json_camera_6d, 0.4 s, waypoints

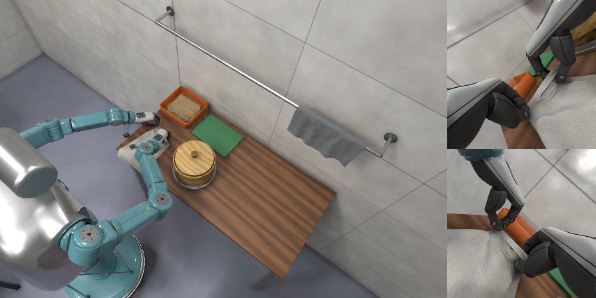R -294 -47 1561, 12 18 98, 45 -88 11, 0, tips 16 44 122, 21 56 125, 5 53 123. L -352 -123 1596, 29 34 90, -87 49 9, 0, tips 16 -44 122, 21 -52 124, 4 -53 125. Base. Camera 1372, 6 -50 -87
{"right": {"position": [-0.294, -0.047, 1.561], "rotation": [-0.883, -0.429, 0.188, 0.453, -0.884, 0.110], "gripper": 0.000, "thumb": [0.016, 0.044, 0.122], "index": [0.021, 0.056, 0.125], "middle": [0.005, 0.053, 0.123]}, "left": {"position": [-0.352, -0.123, 1.596], "rotation": [0.408, 0.804, -0.431, -0.867, 0.490, 0.093], "gripper": 0.000, "thumb": [0.016, -0.044, 0.122], "index": [0.021, -0.052, 0.124], "middle": [0.004, -0.053, 0.125]}, "base": [0.000, 0.000, 0.000]}

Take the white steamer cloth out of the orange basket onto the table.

{"right": {"position": [-0.294, -0.047, 1.561], "rotation": [-0.883, -0.428, 0.191, 0.454, -0.883, 0.117], "gripper": 0.009, "thumb": [0.015, 0.034, 0.125], "index": [0.021, 0.059, 0.125], "middle": [0.004, 0.059, 0.125]}, "left": {"position": [-0.352, -0.123, 1.596], "rotation": [0.409, 0.804, -0.432, -0.869, 0.488, 0.085], "gripper": 0.008, "thumb": [0.015, -0.034, 0.124], "index": [0.021, -0.059, 0.125], "middle": [0.004, -0.059, 0.125]}, "base": [0.000, 0.000, 0.000]}
